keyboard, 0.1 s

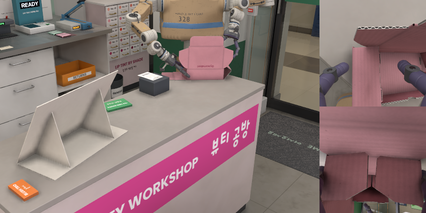R 160 747 2129, 80 60 2, -4 2 100, 126, tips 0 -75 146, 0 74 146. L 384 635 2124, -26 82 -51, -95 -32 -4, 72, tips 0 45 146, 0 -44 147. Base. Camera 775, 0 41 91, 100 0 0

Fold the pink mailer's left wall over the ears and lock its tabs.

R> a1 x9 thumb 0 -1 0 L> d3 f9 s2 j4
